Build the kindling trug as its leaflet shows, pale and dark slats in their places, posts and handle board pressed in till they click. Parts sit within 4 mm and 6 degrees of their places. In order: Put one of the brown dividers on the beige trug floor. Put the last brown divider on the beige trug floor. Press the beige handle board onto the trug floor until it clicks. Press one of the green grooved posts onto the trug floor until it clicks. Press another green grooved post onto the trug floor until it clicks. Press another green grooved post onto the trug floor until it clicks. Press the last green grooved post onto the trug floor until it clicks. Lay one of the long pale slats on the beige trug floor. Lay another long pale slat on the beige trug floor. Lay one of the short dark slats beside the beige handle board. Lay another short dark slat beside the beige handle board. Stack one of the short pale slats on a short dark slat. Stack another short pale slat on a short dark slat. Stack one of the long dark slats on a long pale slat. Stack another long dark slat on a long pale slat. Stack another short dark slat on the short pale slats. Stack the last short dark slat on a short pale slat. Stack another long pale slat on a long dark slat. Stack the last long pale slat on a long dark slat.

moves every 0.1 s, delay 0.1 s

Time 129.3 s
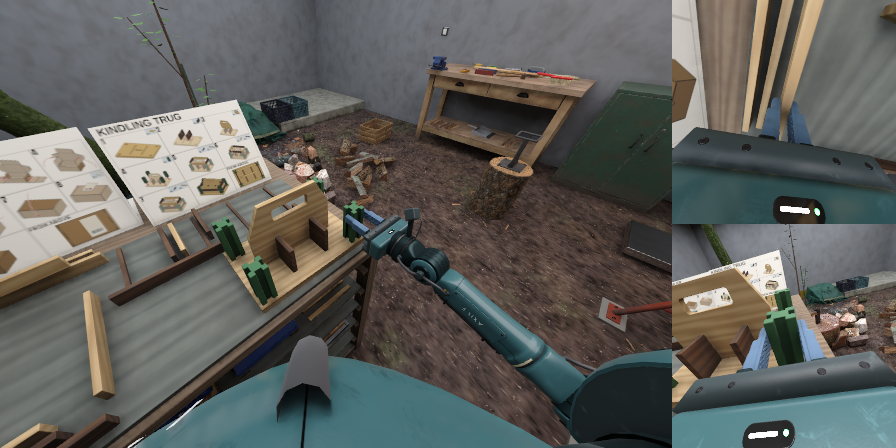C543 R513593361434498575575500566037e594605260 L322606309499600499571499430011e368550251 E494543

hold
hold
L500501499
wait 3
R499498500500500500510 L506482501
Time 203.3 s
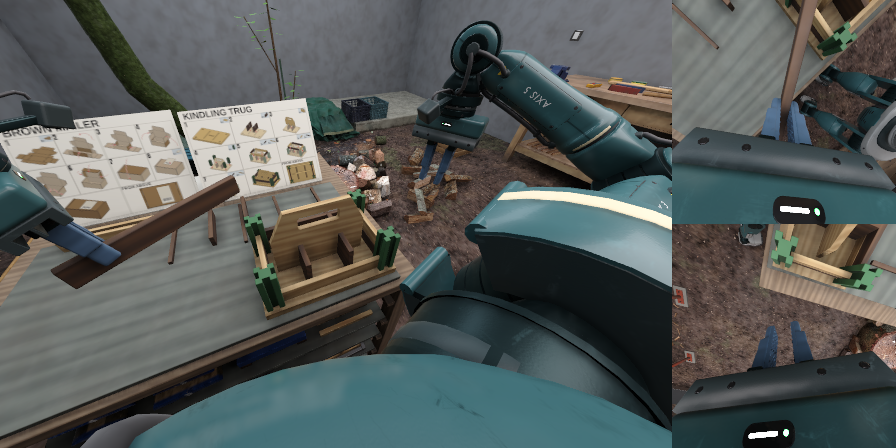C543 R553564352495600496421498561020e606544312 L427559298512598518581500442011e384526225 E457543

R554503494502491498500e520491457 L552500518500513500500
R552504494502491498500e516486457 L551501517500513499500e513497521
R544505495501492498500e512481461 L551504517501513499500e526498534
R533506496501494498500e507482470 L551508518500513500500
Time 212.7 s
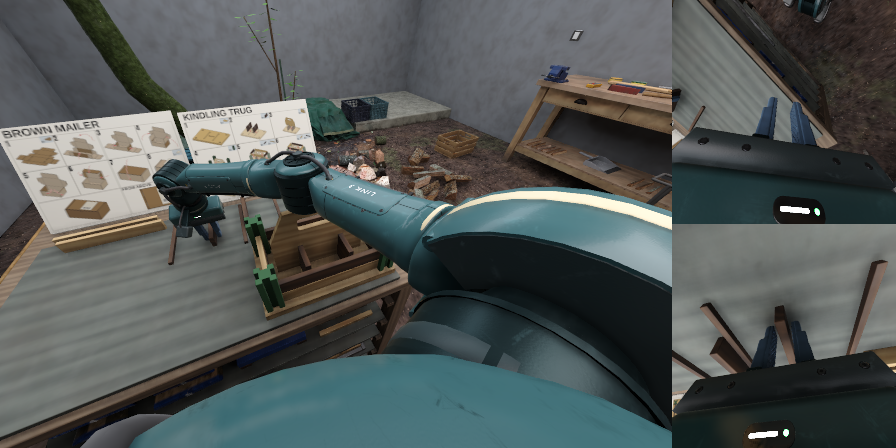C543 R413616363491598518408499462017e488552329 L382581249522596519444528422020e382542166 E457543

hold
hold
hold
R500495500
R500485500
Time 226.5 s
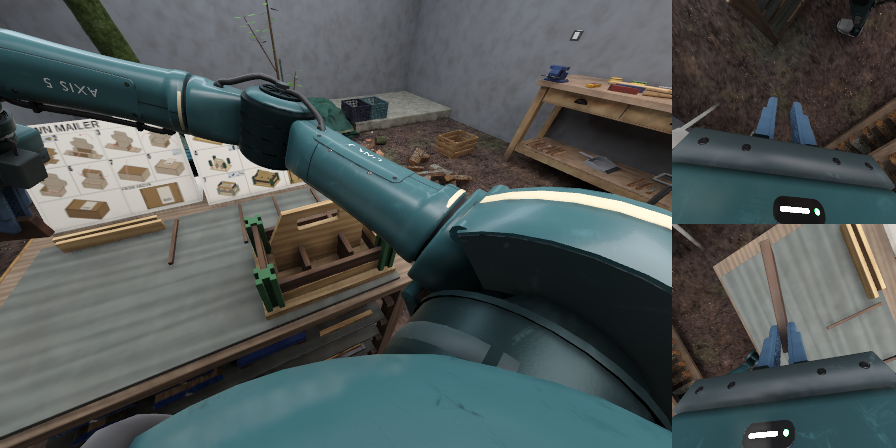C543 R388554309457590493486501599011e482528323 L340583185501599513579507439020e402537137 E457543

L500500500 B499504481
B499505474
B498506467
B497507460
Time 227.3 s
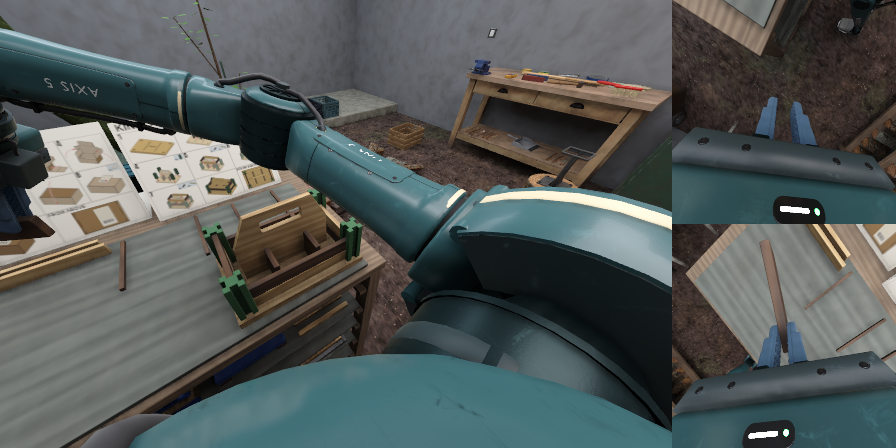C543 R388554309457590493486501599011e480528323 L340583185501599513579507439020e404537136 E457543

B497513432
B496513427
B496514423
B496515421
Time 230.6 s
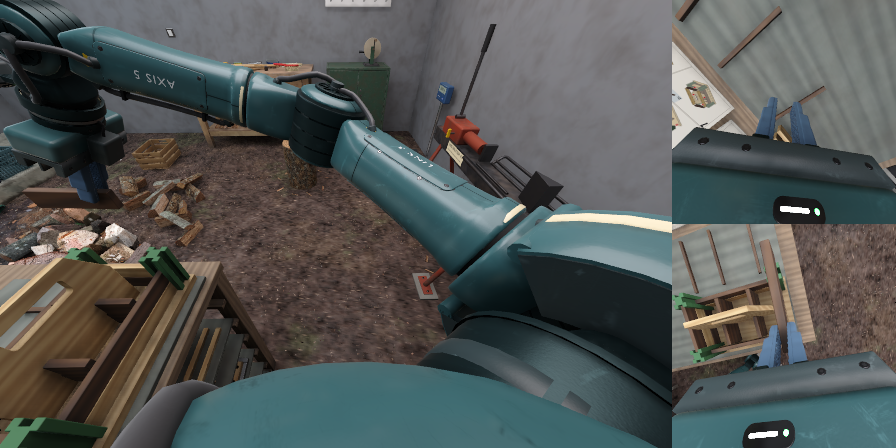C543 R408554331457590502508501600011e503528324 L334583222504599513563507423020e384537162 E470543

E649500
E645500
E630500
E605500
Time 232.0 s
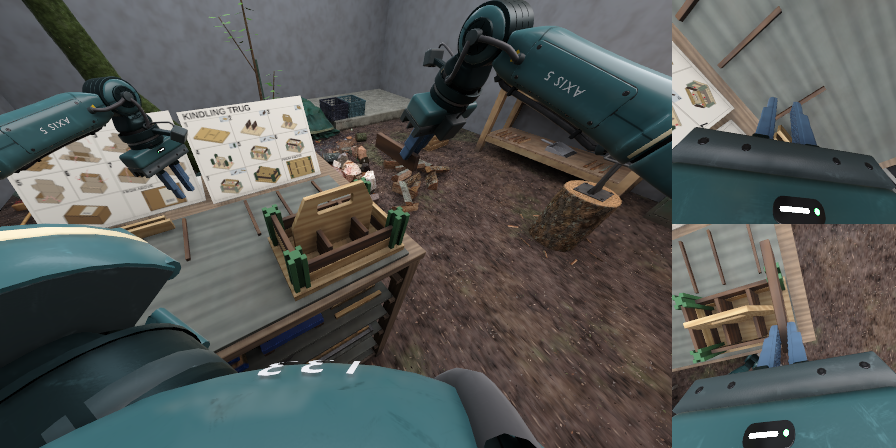C543 R539554361479590538589501545011e582528276 L407583366513599503467507406020e381537293 E529543

R484539503501497501500 L453515501497477503500
R484540504502497501500 L450516501497475503500
R485536503502497501500 L448516500498474503500
R488529502501497501500 L447516500498474504500
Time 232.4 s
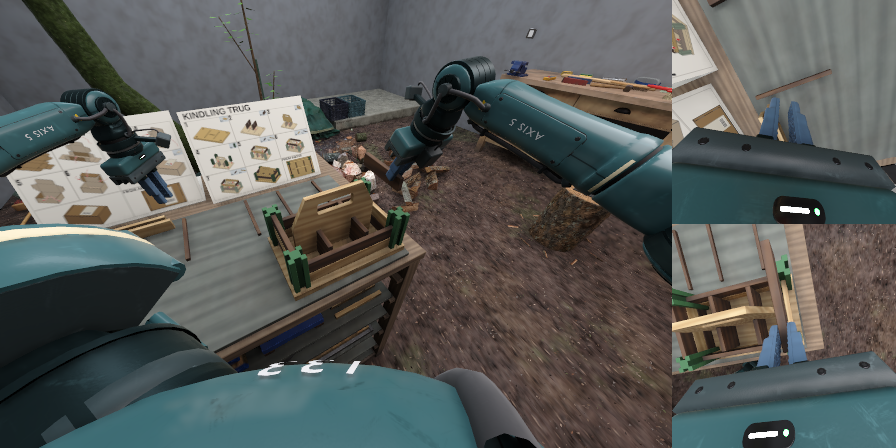C543 R533569362477589539587501549011e582536277 L388589367508600503498503400014e380536291 E529543

R493516501 L448516500497474504500
L450515501497475503500
R500500500 L456514501498478503500
L464511500498482503500
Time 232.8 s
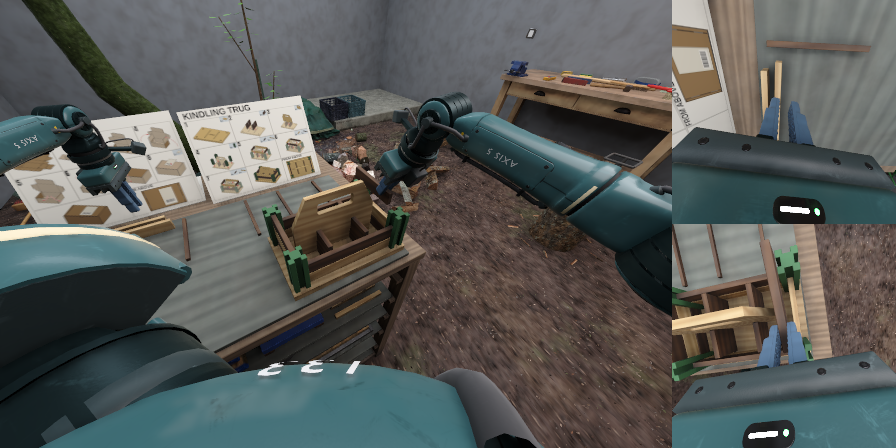C543 R529577363475589539586502551011e581541278 L365596367503600501537500407014e382537294 E529543

L480506500499490502500
hold
L500500500
hold
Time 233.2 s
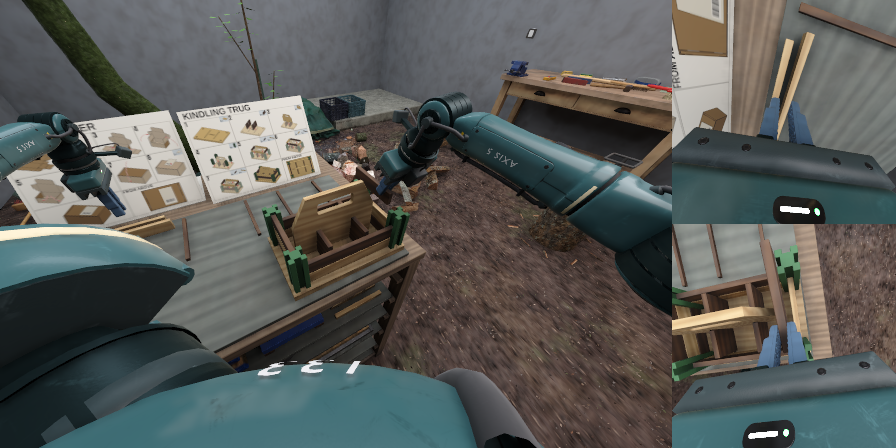C543 R529577363475589539586502551011e581541278 L355599367500600499552499415014e384538298 E529543

R501501500 L502500502
R510503501501502500500 L510500513500502500500
R518505502501504500500 L518503522500503500500
R514504502500503500500 L515516517500503501500
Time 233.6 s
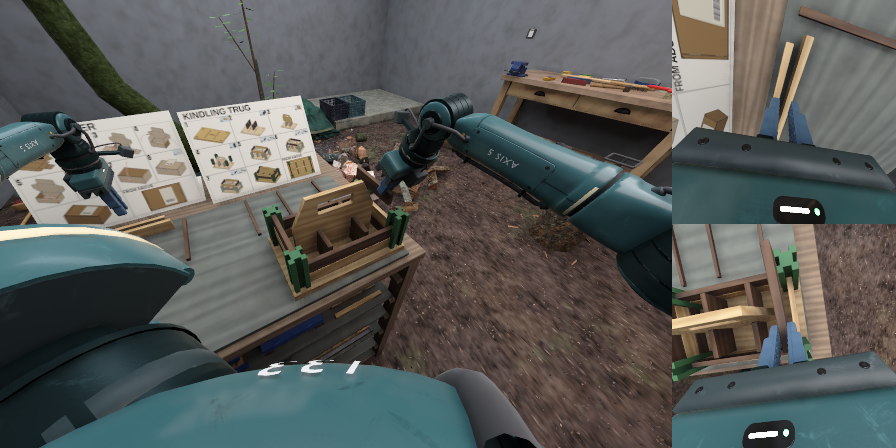C543 R531578363476588540587501550011e583541278 L357599369500600500551500414014e385539300 E529543

L505529506
L499533500
L499529499
L501524500
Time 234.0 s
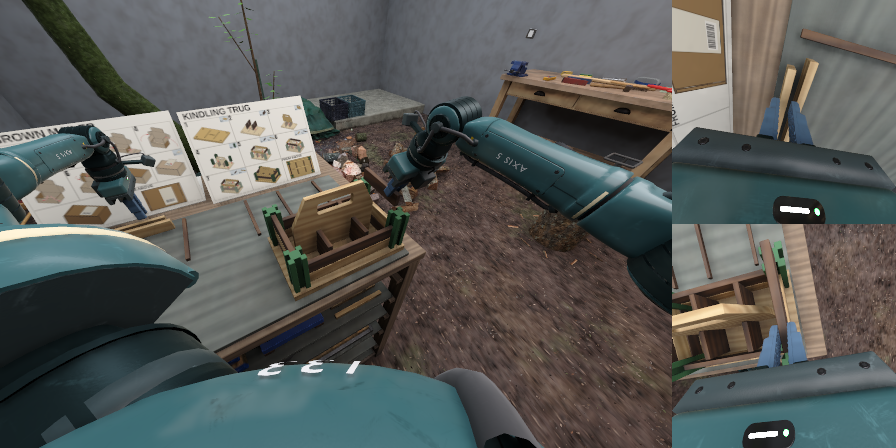C543 R535579363477588541588501547011e584542277 L361610373499600499548500413014e388543305 E529543

L500519500
L500510500
L500503500
hold
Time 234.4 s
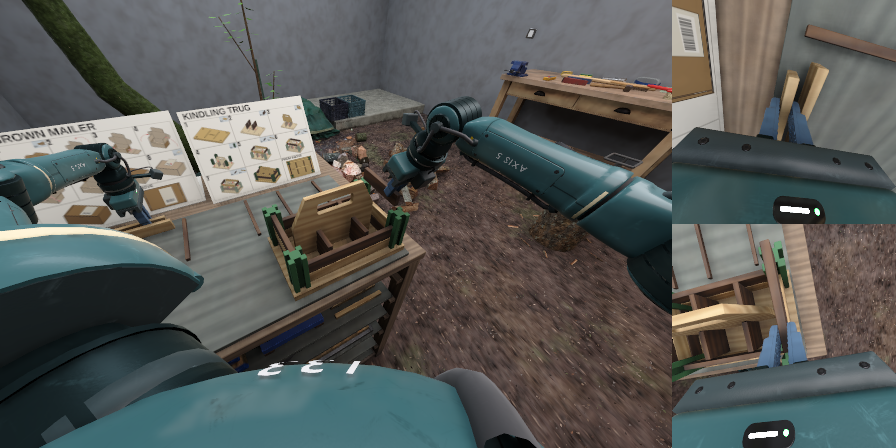C543 R534579363477588540588501548011e584542277 L361617373499600499548500413014e389544306 E529543

hold
R500504500501500500500
R500508500
R501509499501501501500
R501507499
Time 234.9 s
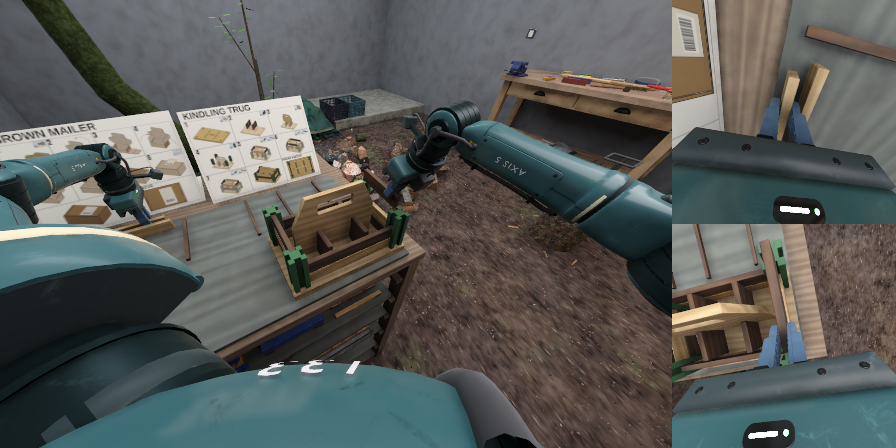C543 R534580363477588541588501548011e584543277 L361617373499600500548500413014e389544306 E529543

R501504499
R501503498
R501504499498500498500
R500505501496500497500
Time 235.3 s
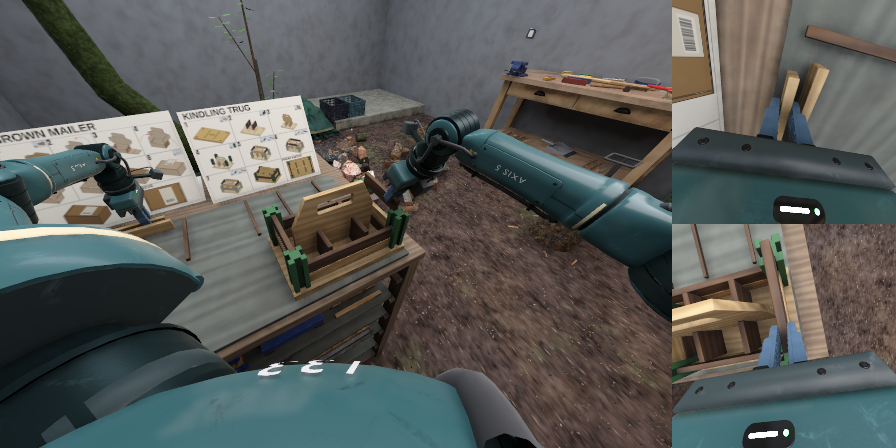C543 R535583363477588542588501547011e586544276 L361617373499600500548500413014e389544306 E529543

R499503501496500498500
hold
hold
R501500500
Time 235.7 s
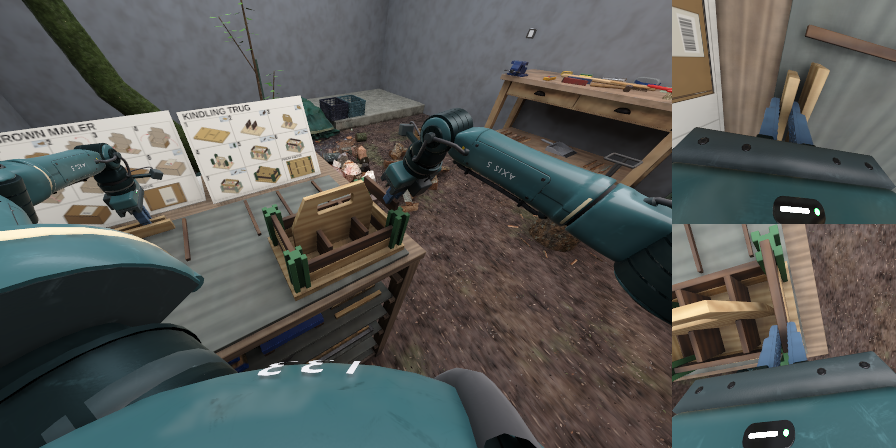C543 R535584363479590538588501547011e583543277 L361617373499600500548500413014e389544306 E529543

hold
hold
L500500500500500500486
hold
hold
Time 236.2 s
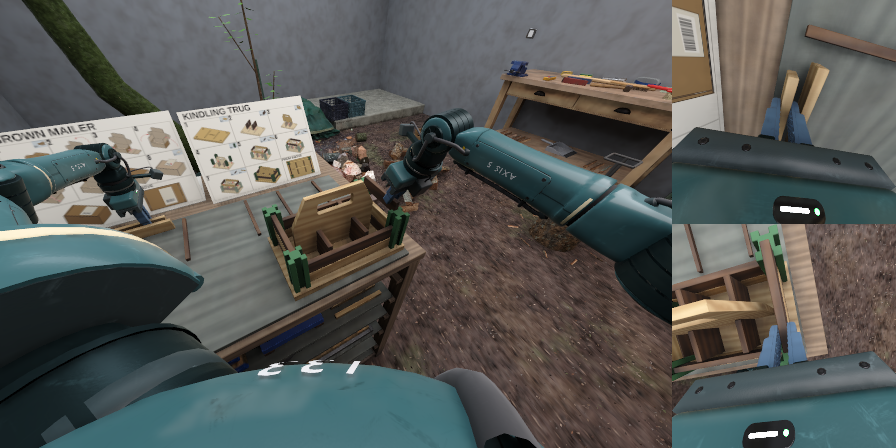C543 R535584363479590538588501547011e583543277 L361617373499600500548500413012e389544306 E529543

hold
R500504500 L500495500
R500512500 L500485500
R500516500 L500477500
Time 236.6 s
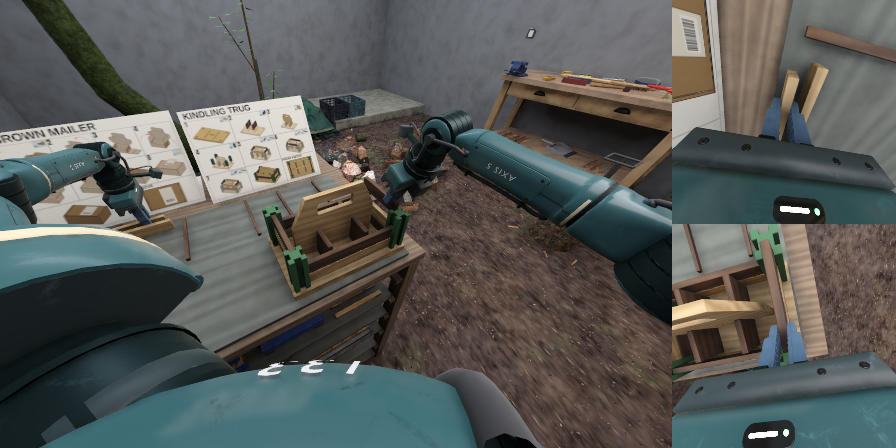C543 R535586363479590538588501547011e583544277 L361615373499600500549500413011e389544306 E529543

R500516500 L500473500
R500511501 L500478499
R500505501 L500489499
R500501500 L500498500
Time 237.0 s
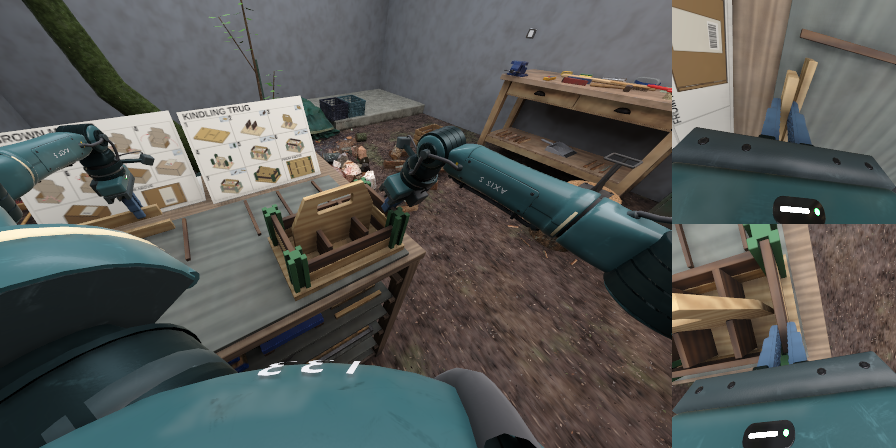C543 R535591364479590538588501547011e583547277 L361606373499600500549500413011e387541304 E529543

hold
hold
hold
R500500500499500500510 L507483501
R500500500499500500509 L516465502
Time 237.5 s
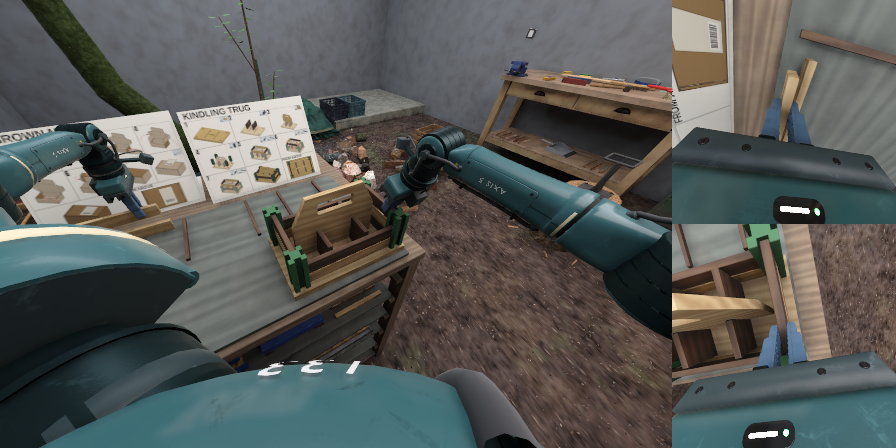C543 R535591363479590538588501547012e583547277 L361605373499600499549500413011e387541304 E529543

L525458501
R500498500 L533460501
R500487500 L539467502
R502475498 L545474503
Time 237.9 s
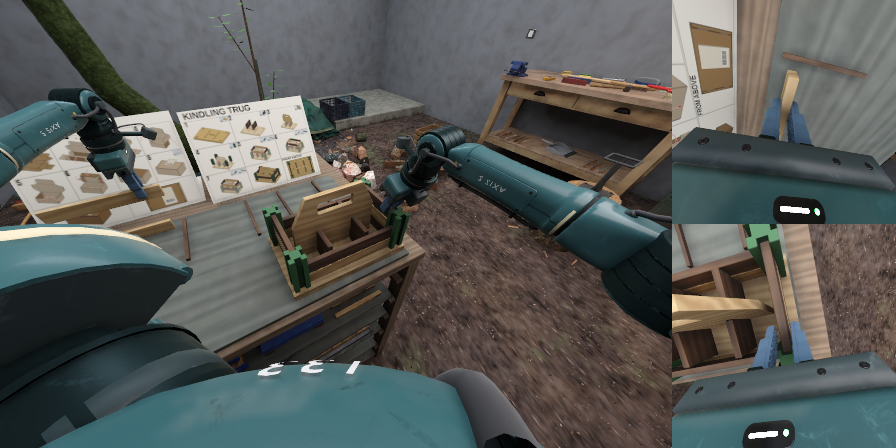C543 R535591363479591537588501547020e582547277 L373588374499600500549501413011e385539300 E529543

R511472488 L550482504
R521477477 L552488504
R529485468 L553494503
R532493464 L553498503
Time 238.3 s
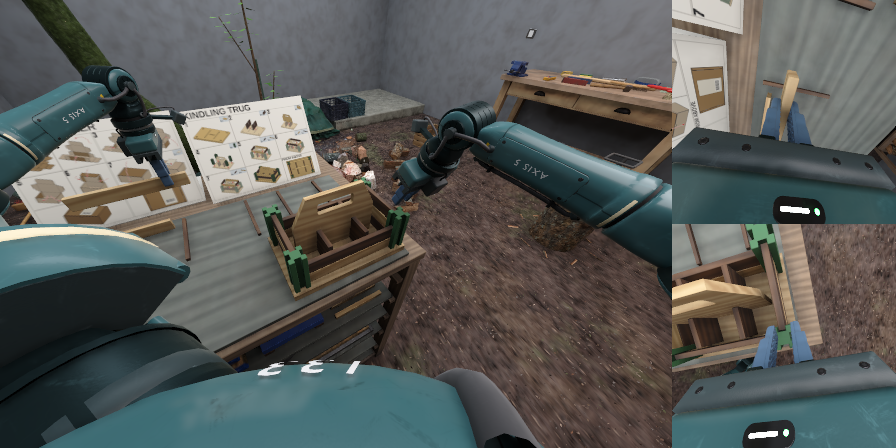C543 R541580356479590538588501547020e589542274 L395580375499600500549501413011e386539302 E529543

R532497463500500500500 L553500503499501500500
R531499464 L553500504
R528500468 L553500504
R523501474 L553500503
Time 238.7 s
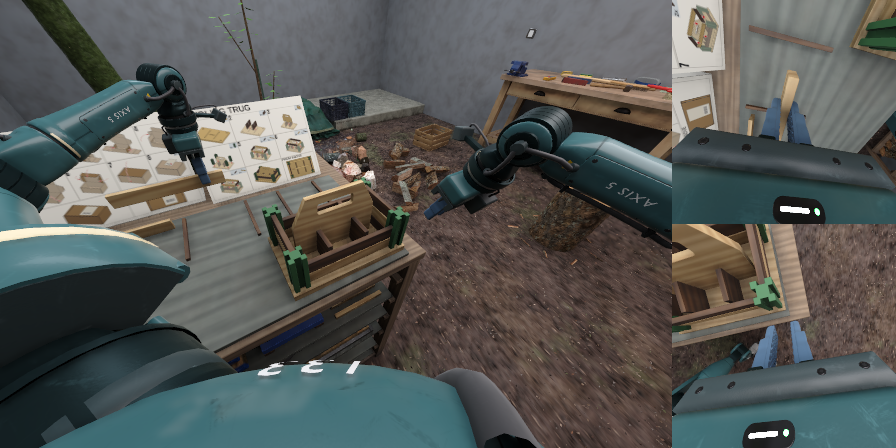C543 R555578340480590538588500547020e607542261 L418580377499600499548500412011e390541309 E529543

R513501485 L554500504
R505501495e504500496 L553500504e521497522
Re500501500 L553500504e523496522
L553499504e527501523
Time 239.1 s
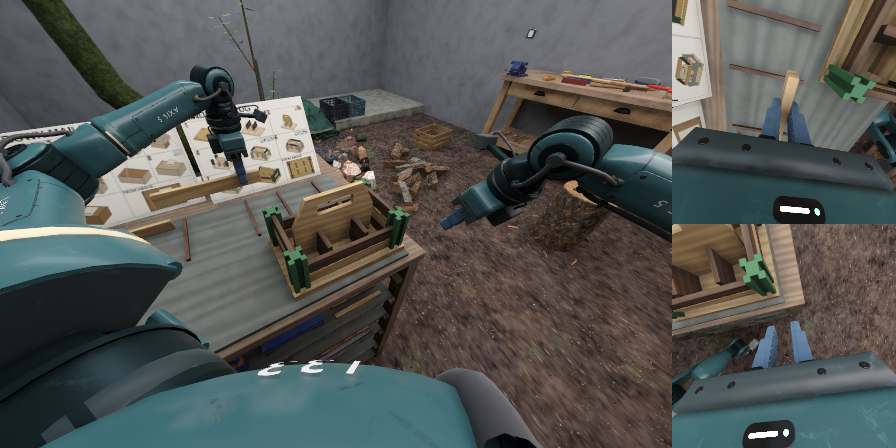C543 R560579335479590538588500547020e613544254 L442581378499600499548500412011e399544318 E529543

L553500503e530504523
L552499503e533501523
L552500503e536501522
L553500504e539500521
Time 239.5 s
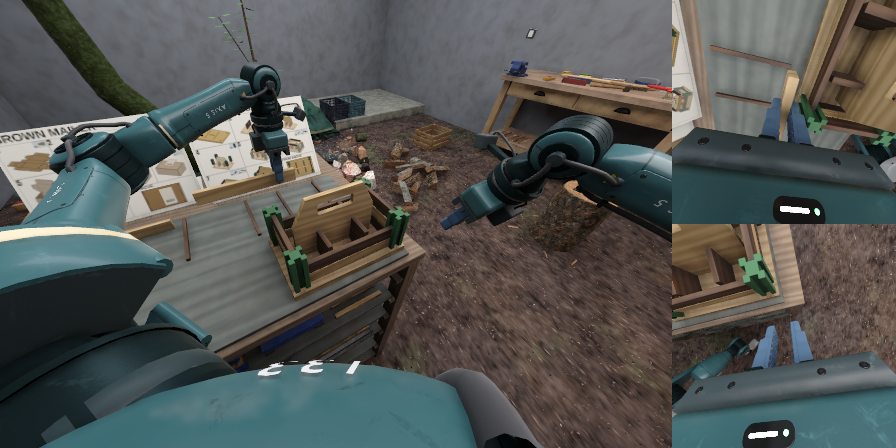C543 R560578335480590538588500547020e613543254 L465581380499600499548500412011e413544329 E529543

L553500504
L553500504
L552501503
L550503503500500501500
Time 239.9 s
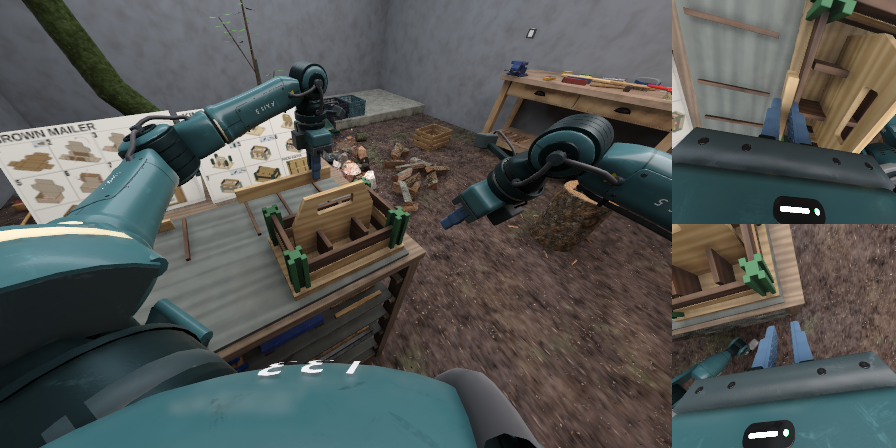C543 R560578335480590538588500547020e613543254 L489581381499600499548500412011e430544336 E529543

L543505503
L535506502
L519504501
hold
